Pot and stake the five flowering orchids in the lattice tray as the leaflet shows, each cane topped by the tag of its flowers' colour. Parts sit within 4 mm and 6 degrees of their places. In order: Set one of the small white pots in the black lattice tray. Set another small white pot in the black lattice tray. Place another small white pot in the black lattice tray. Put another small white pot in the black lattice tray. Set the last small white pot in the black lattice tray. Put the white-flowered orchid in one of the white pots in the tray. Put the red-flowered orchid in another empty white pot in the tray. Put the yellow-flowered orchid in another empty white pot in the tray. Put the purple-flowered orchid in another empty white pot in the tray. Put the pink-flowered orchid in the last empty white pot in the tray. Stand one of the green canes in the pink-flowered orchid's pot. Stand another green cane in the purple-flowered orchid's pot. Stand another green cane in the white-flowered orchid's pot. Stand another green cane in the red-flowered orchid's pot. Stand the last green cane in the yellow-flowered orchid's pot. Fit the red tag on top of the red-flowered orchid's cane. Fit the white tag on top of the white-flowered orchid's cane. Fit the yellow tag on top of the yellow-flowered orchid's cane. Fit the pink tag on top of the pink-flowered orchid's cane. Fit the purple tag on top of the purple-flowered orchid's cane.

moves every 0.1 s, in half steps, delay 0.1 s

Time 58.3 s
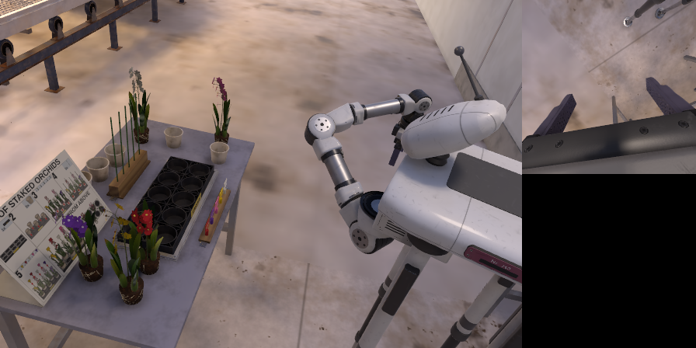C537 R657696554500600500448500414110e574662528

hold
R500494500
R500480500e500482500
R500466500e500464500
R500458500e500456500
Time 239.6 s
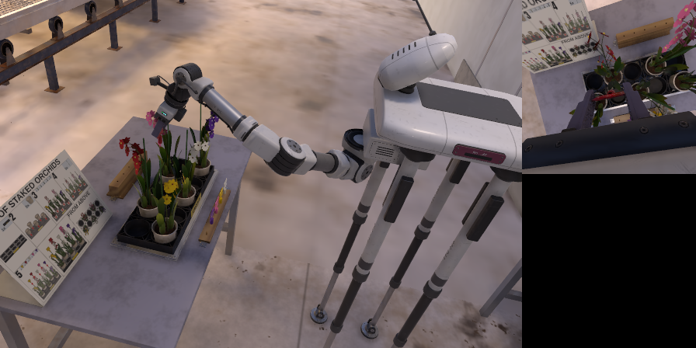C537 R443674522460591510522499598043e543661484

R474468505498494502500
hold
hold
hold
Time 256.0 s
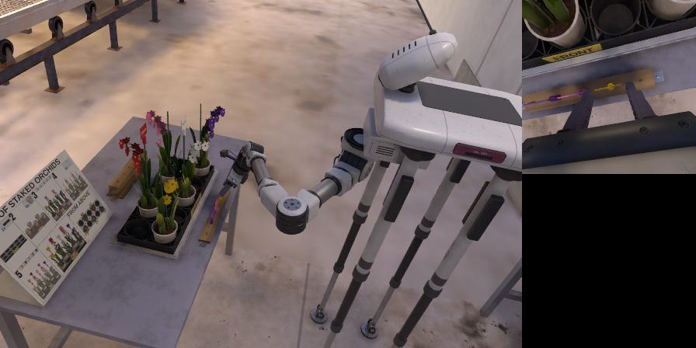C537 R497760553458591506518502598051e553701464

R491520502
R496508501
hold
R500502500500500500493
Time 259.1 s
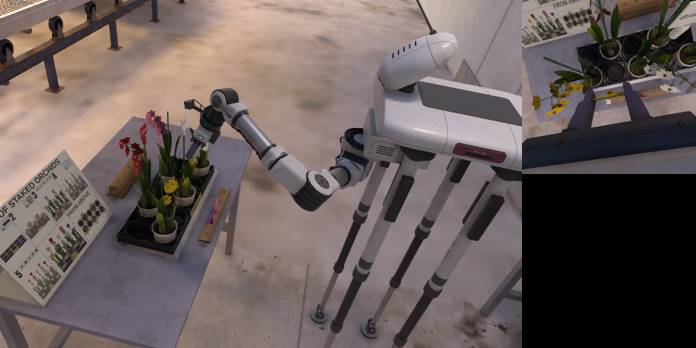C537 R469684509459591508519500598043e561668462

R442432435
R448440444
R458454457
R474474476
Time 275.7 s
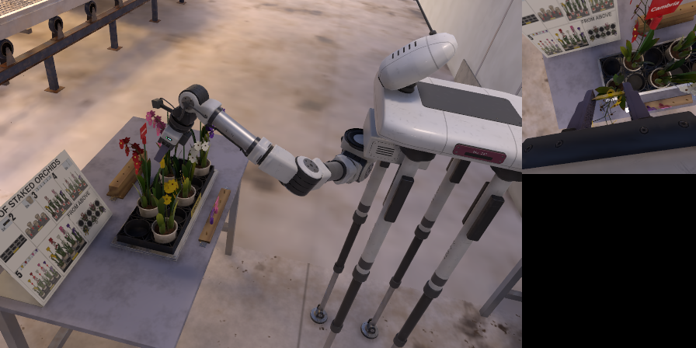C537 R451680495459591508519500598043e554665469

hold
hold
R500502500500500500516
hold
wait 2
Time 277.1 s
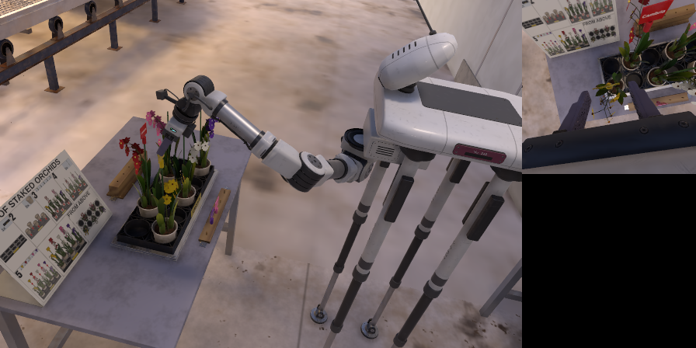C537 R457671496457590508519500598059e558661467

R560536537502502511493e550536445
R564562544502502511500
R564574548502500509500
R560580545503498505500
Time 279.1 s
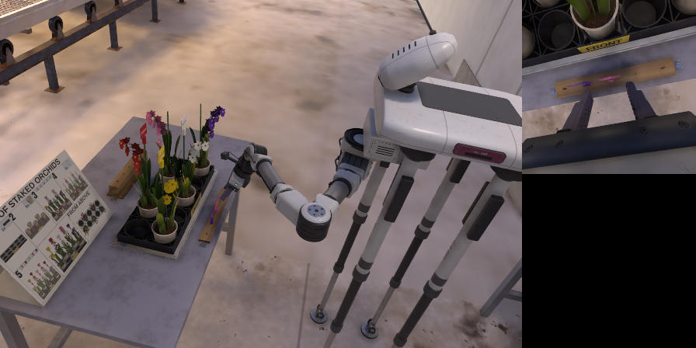C537 R500748536458590506518502598052e568694453

hold
R500500500500502500500
R498504500
R489522502
R479542504
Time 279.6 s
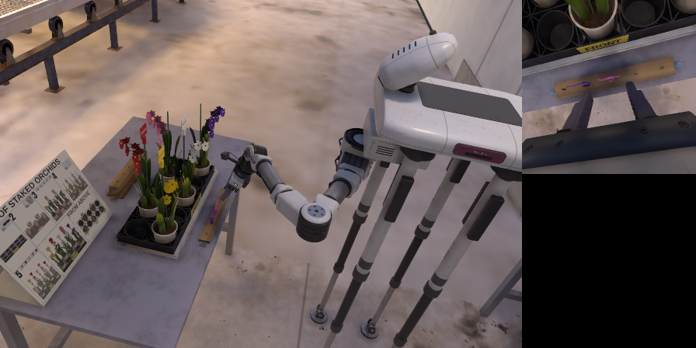C537 R499750536458590507519502598052e567695453

R473556505
R473556505
R479546504
R485534503502500500493
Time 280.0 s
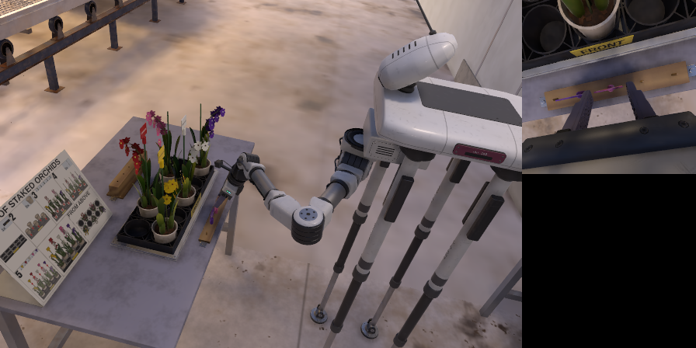C537 R494761537458591506518502598052e564701456

R492520500
R496508499500500500500
R498502500
R500502500500500500493
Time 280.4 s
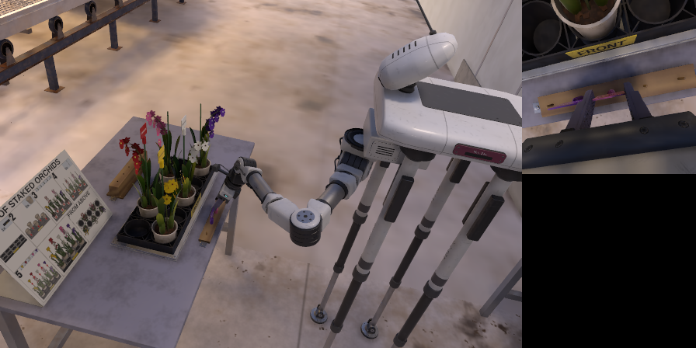C537 R493764537458591507519501598045e564702456

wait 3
R500500500500500500493
R500500500500500500504
hold
hold
R500478500
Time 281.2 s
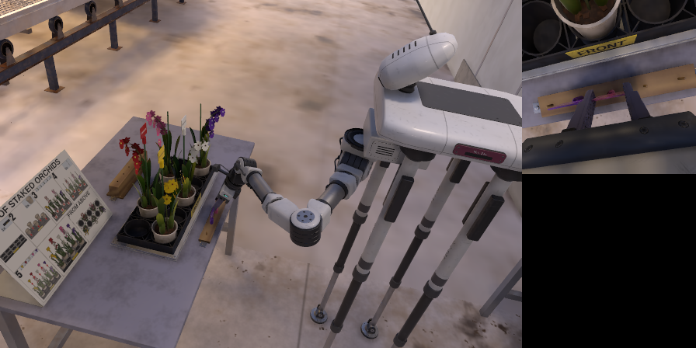C537 R493764537458590507519501598043e564702456

R500456502
R499444506
R498444512498498500500
R496442520498496500500
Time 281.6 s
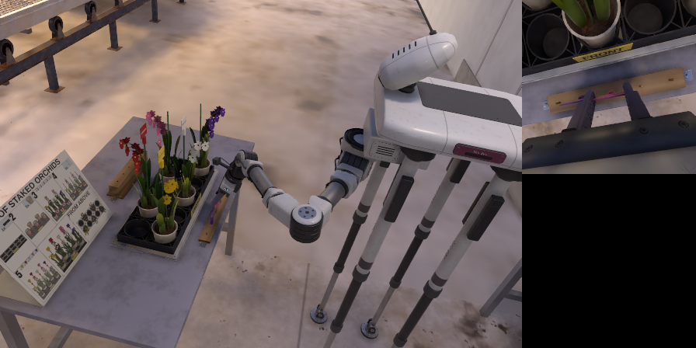C537 R493755538458590507518501598043e563699456

R494438527500496500500
R493426535500494500500
R491414545500492500500
R487408552500492500500
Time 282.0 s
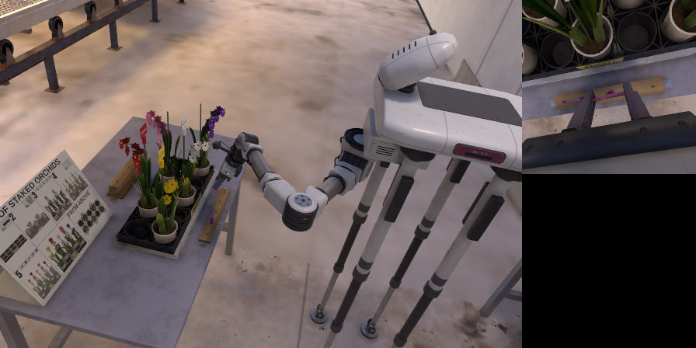C537 R491738546458590505514501599043e555688462

R483410554500492500500
R475410554
R465412552500496500500
R455416548
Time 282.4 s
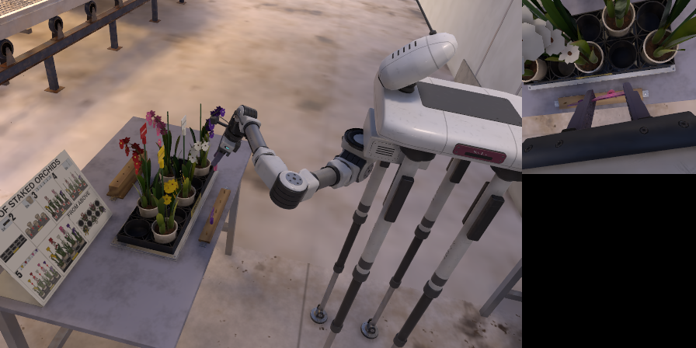C537 R486718557458591503509501600043e546677473

R446420544500502500500
R439420537
R435418529500504500500
R434418525502504502500
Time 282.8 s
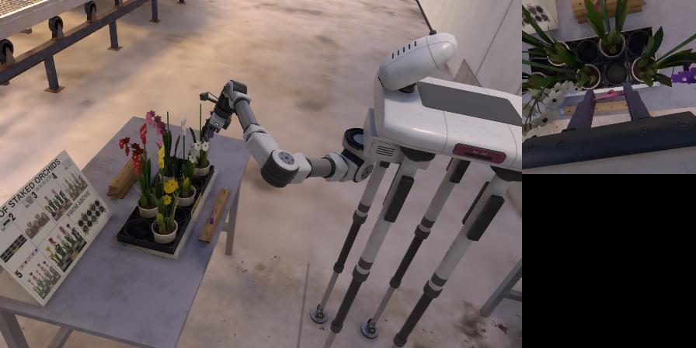C537 R474701565459591504511501599043e539669485

R434418521502506502500
R433418517500506502500
R433418517500506502500
R431418516500504502500
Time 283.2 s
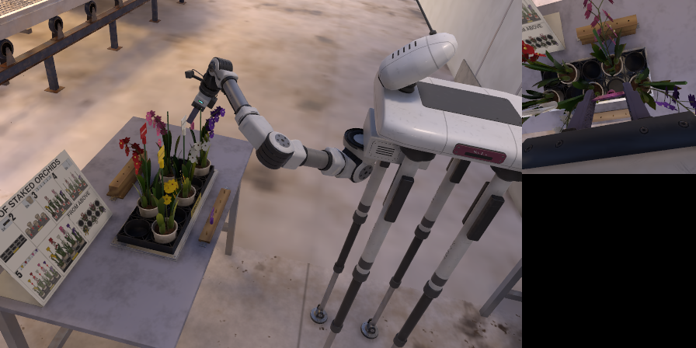C537 R462686569459591506515500599043e536664494

R434420515500504502500
R445430511500504502500
R456446507500504502500
R475470503
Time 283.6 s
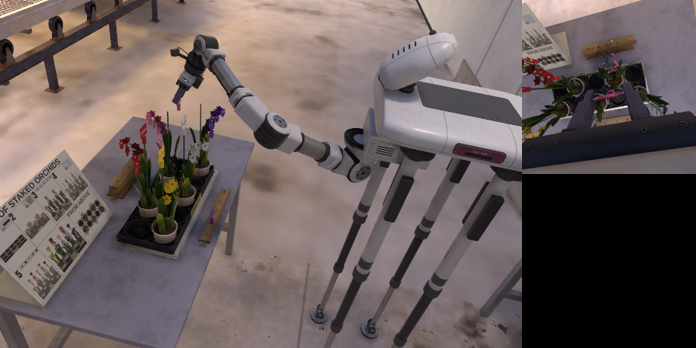C537 R449669572459591507519500598043e533655513

R489490502
hold
hold
R486508499
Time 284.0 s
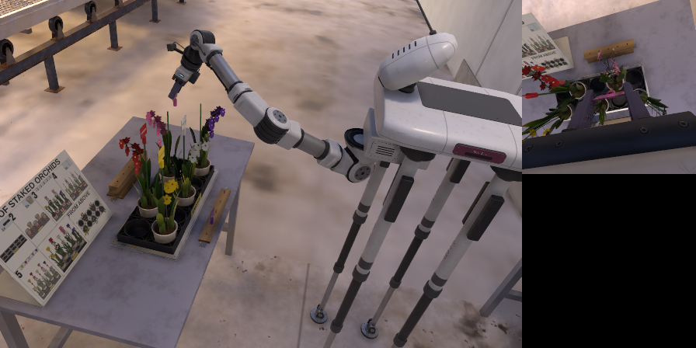C537 R447668572459591507519500598043e533655515

R472514496
R468518497
R472518498500500502500
R484522499
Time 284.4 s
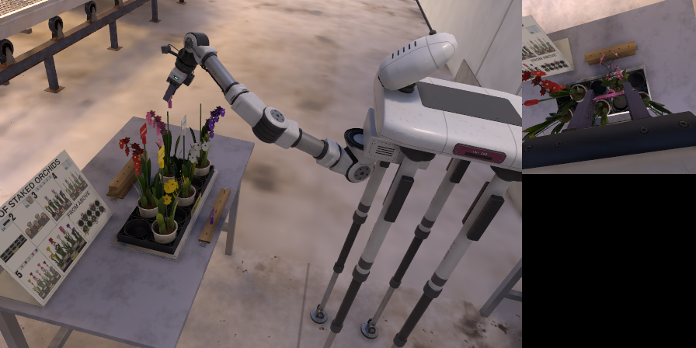C537 R442671572459591508519500598043e532656518

R494526499
R500528500
R502528500
R511518506
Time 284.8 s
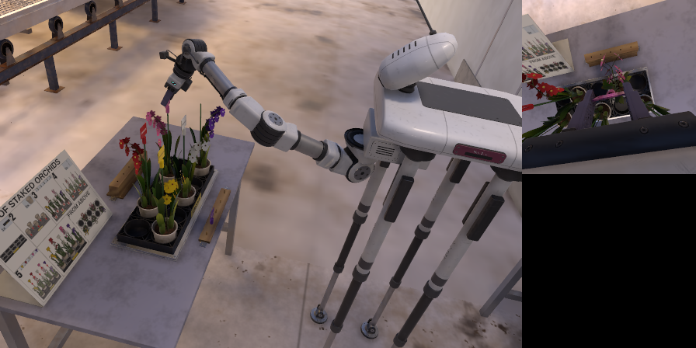C537 R441676571458591507519501598043e531659516

R518508512
R518504512
R509504506
R496506501
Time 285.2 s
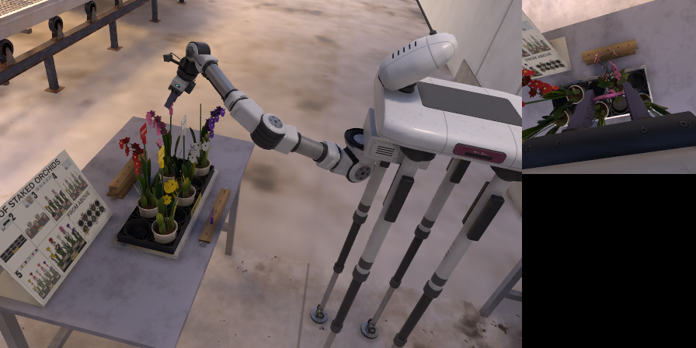C537 R444679573458590507519501598043e531660514

R486506499
R484506501
R484506501
R489506502
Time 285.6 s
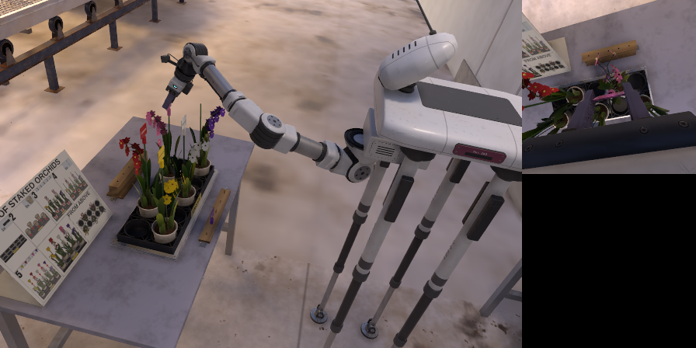C537 R441680573458591507519501598043e530660515

R496504501
R498504500
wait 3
R500504500500500500516
hold
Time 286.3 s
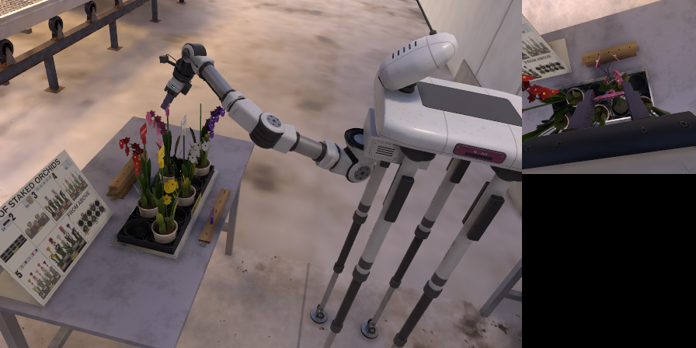C537 R440680574458590507519501598043e530661516

hold
hold
hold
hold
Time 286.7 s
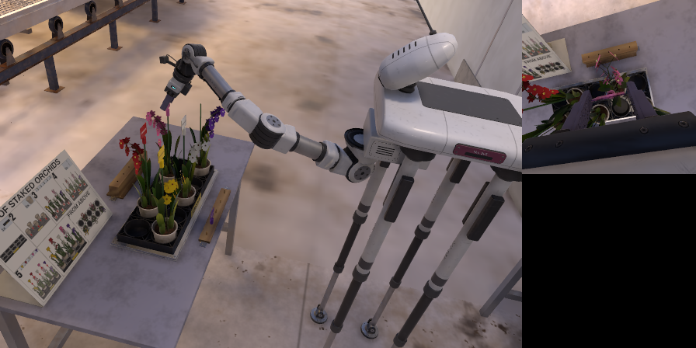C537 R440681573458591507519501598060e530661516

R504484499
R513460499
R523446497502502500500
R534444495
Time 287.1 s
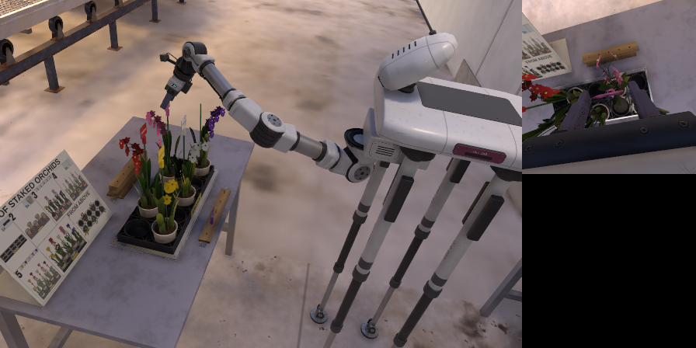C537 R442676573458590507519501598059e531658516

R549462492501506504500
R569486492501512506500e520502422
R585510485502516509493
R594524481503516507500
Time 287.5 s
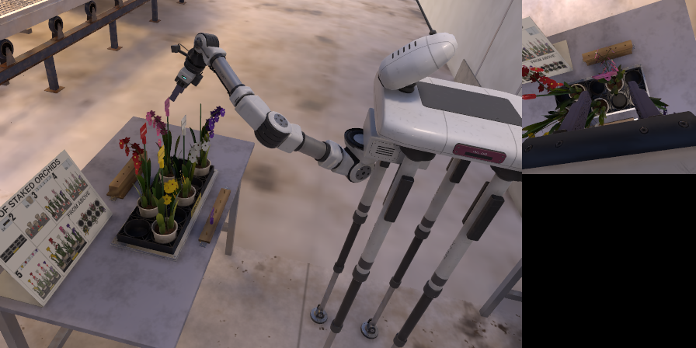C537 R454669572455589511525500597059e536657502

R594534470501512504500
R587542457500506500500
R574548438499498494500
R560552425498488489500
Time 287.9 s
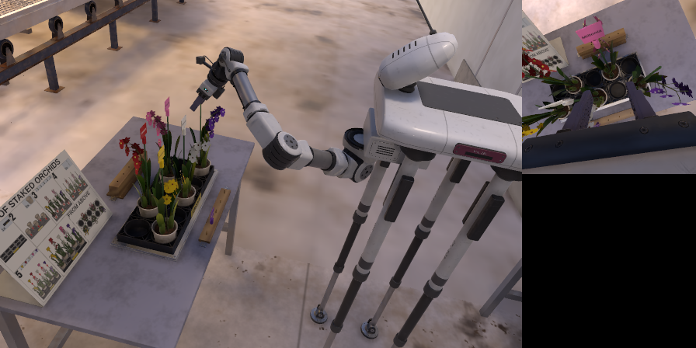C537 R472676564453587514531501595052e544662483

R551560423499484487500
R542572427498486489500e535542440
R534582434498490491500
R531588441497494493500
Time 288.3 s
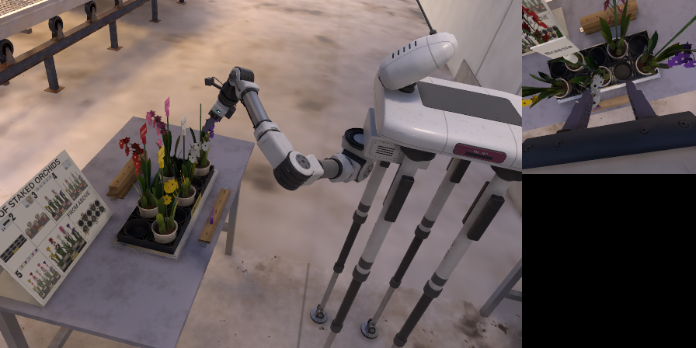C537 R482690549457590509522500598052e552670469

R529590447499496496500
R527592450
R526594452500498498500
R525596456
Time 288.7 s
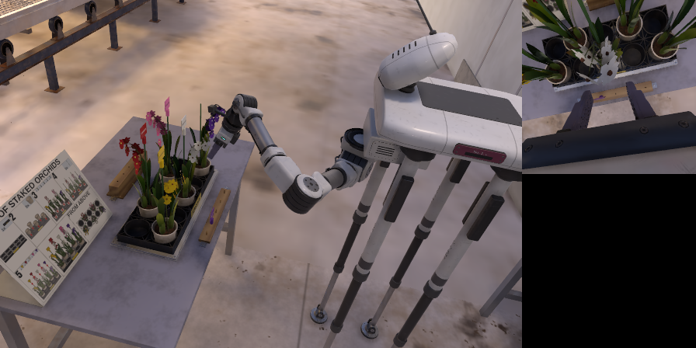C537 R488709538459591507519501598052e560681459

R525596458
R523596458
R523594458500500502500
R523594460
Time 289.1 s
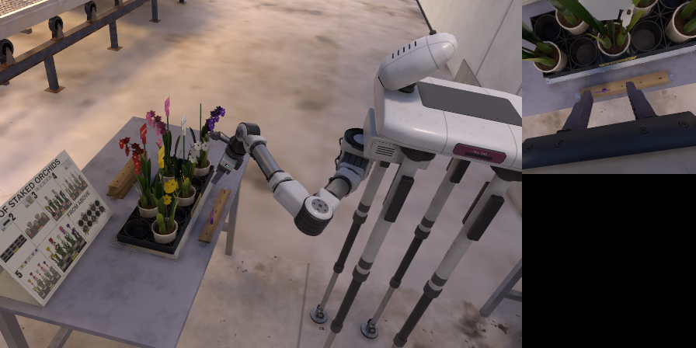C537 R492727529459591507518501598052e568690453

R521586466
R516574471
R510550480
R506522491
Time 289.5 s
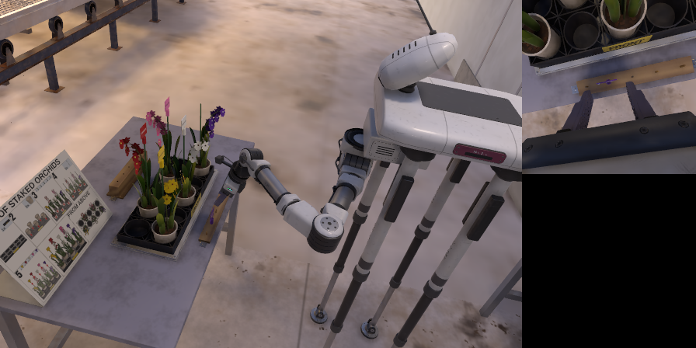C537 R496745522459591507518501598052e578700448

hold
hold
hold
R490522500
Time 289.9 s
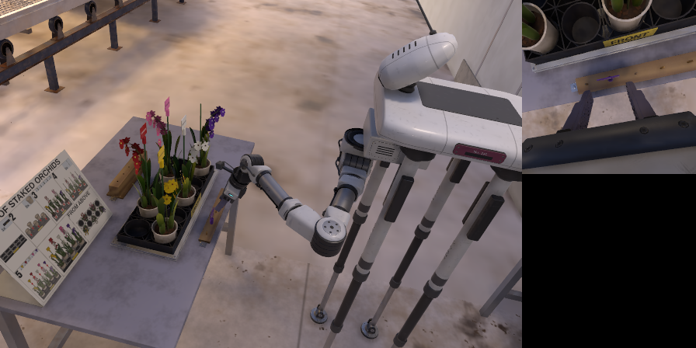C537 R497748521459591507518501598052e580702448

R479546502
R473558505
R474558505
R478548506
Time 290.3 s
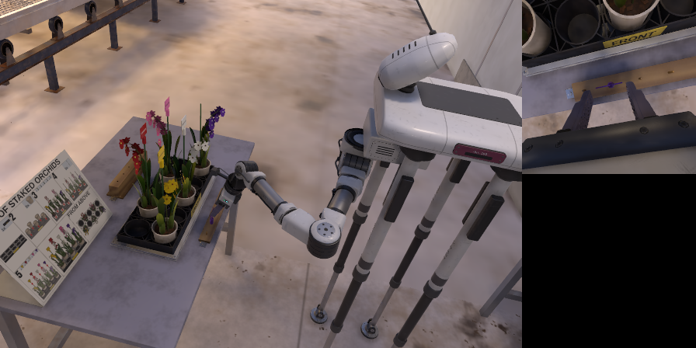C537 R492759521459591507518501598052e576707450

R485534503500500502493
R491518502
R496508501
R498502500500500500493
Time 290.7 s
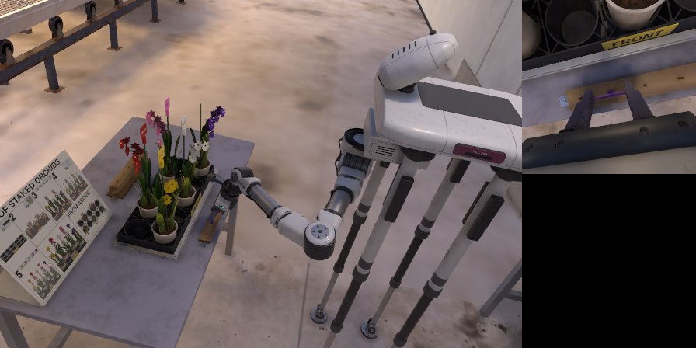C537 R490764522458591506518502598045e575710451

hold
R500500500500500500493
hold
hold
R500500500500500500504
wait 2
R500476500
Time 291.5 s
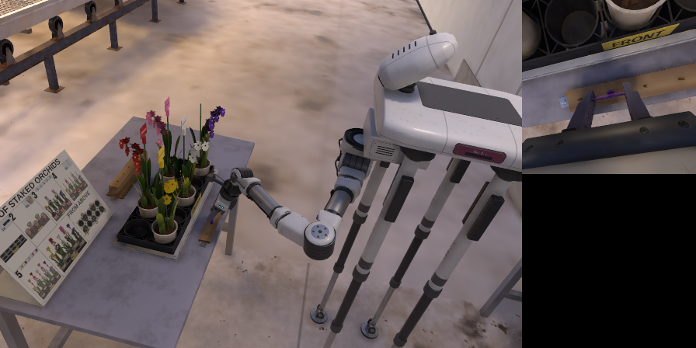C537 R490764522458591506518502598043e575710451

R502454502
R502442509500498500500
R506444520502494498500
R510440531500488498500
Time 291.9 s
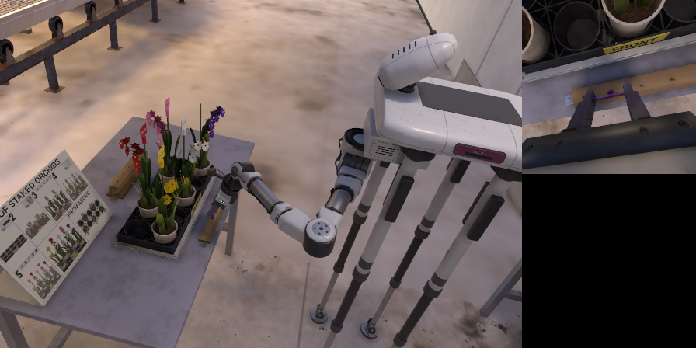C537 R490756523458591506518502598043e574706451

R514434542500484500500
R517426555500482500500e450464524
R520420563500478500500e437462536
R516414569500480500500e429450547
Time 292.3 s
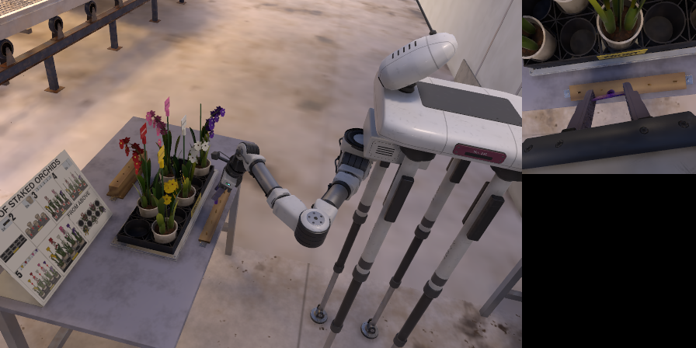C537 R494740533458591502505500600043e563697456

R513410568500482500500
R503408564500486500500
R496408560500492500500
R484404556
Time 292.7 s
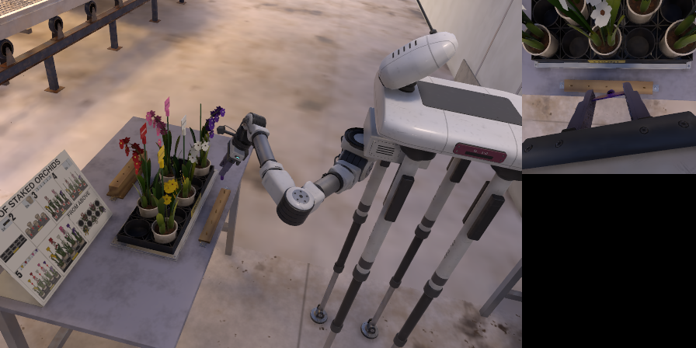C537 R496723545457590497494500600043e553687464

R478402555500502500500
R474404556500504500500e469426559
R470408557500508500500e480418557
R467410563500510500500e481426561
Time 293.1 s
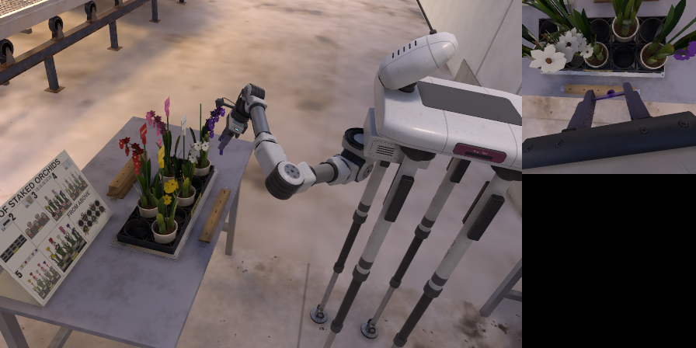C537 R491700559458591497495501600043e543669479

R464414568500512500500e476446568
R462422574500514502500
R460426577502516502500
R461430582502518502500e468482587
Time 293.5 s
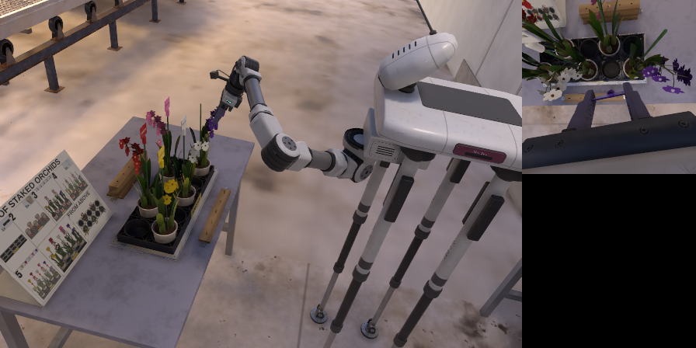C537 R483683574458591501504501600043e538659495

R461436582500518502500e471486590
R465448572500516502500
R470460557500514502500
R483476531
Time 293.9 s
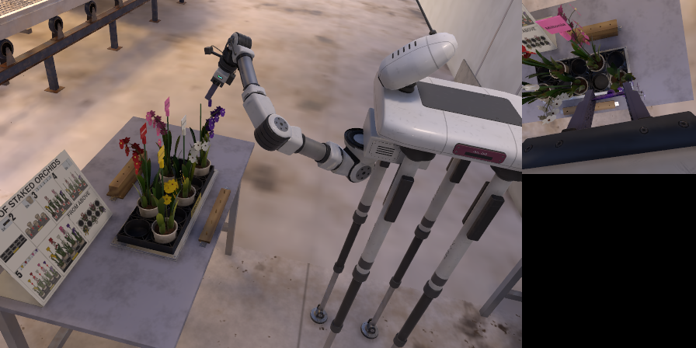C537 R477671588459591506515500599043e534656509

hold
R498500500
hold
R498502500
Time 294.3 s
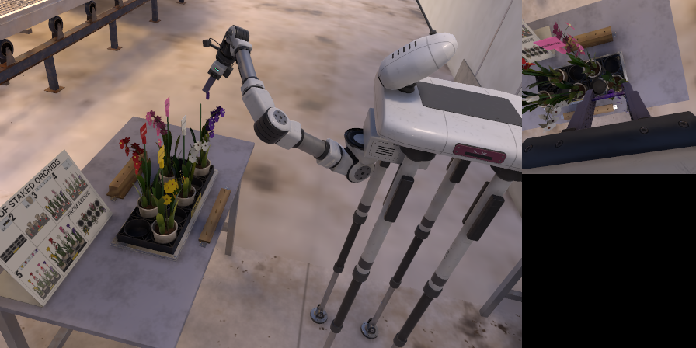C537 R475668592458591507519501598043e533654514

R487508503
R474514505
R470518506502500500500
R473518505502500502500
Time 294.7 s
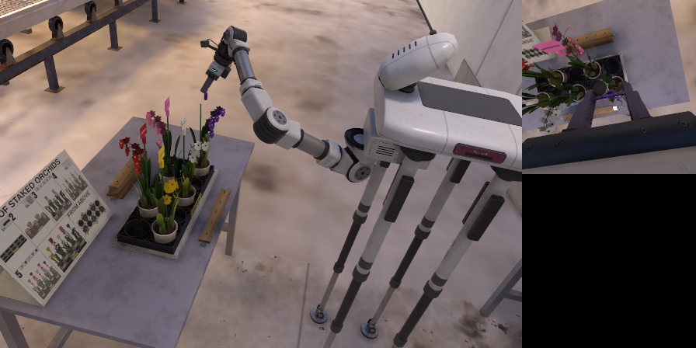C537 R472670593459591507518500598043e533655515

R485520503
R496524501
R500528500
R504528499
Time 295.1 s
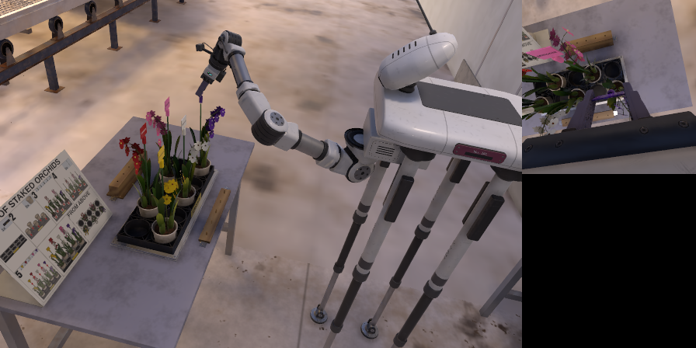C537 R468675593458590508518500598043e531658515

R517520497
R529510496
R525504497
R511504498
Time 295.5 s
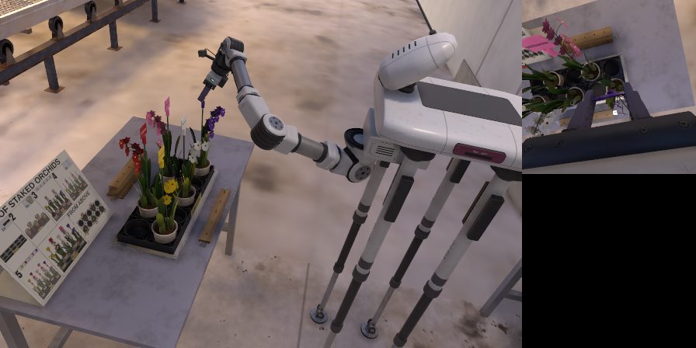C537 R471678593457590508518500598043e531659512

R496506501
R487506501
R483506503
R483506503
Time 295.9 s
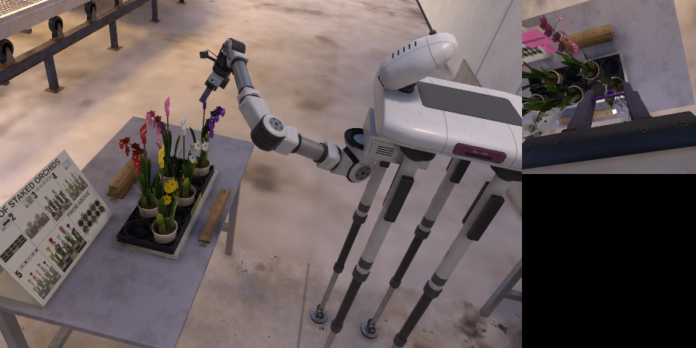C537 R471679593458590508518500598043e531660512

R489506502
R496504501
hold
hold
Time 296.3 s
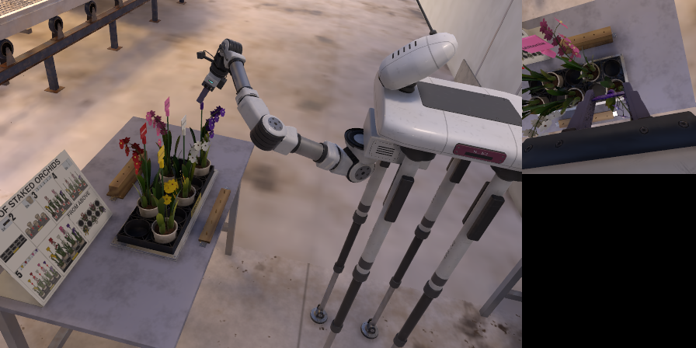C537 R469680593457590508518500598043e531660513

R500504500500500500516
hold
hold
hold
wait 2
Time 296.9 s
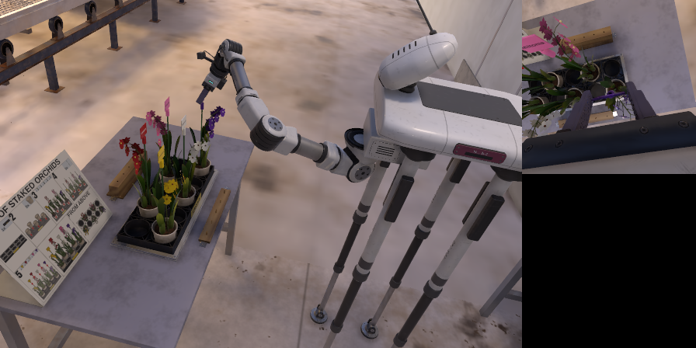C537 R469681593458590508518500598059e531661513

R504484499
R513460499
R522444494
R531442490500500502500
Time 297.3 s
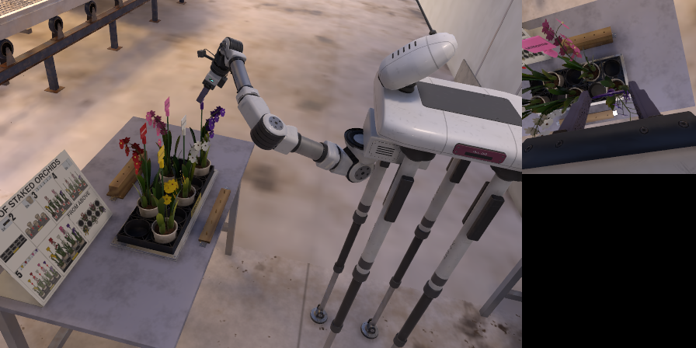C537 R470677593458590508518500598059e531659513

R544454483501500506500
R561468474502500511500e518488453
R575482464501500513500
R587492457503500515500
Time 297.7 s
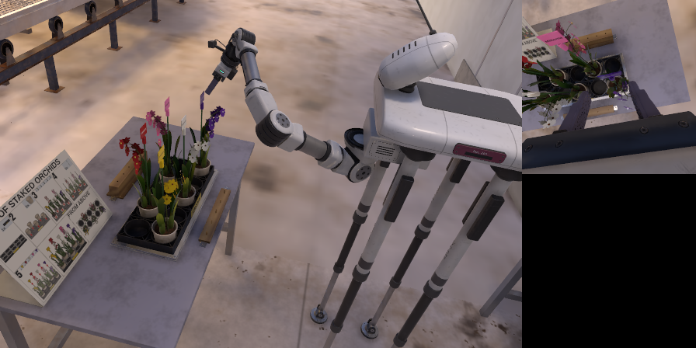C537 R482666589452587509518500598059e536654504

R591498453505500517500
R593498454505500517500
R584498458503500515500e531504441
R570500466501500513500e526506454
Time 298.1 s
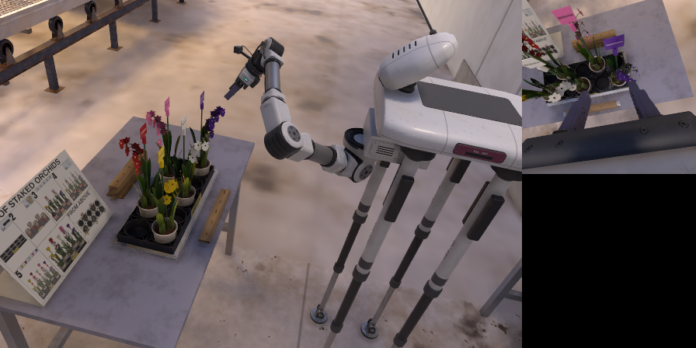C537 R498665581442581511519500598059e542654492

R548502477500500508500e518502471
R523502488e509500488
Re500500498
hold
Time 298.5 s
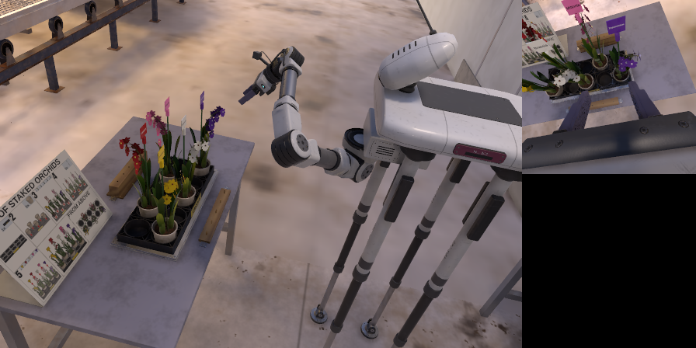C537 R509665575437576512519500598059e546654485

hold
R475500483500500500493
R449500461
R426502444
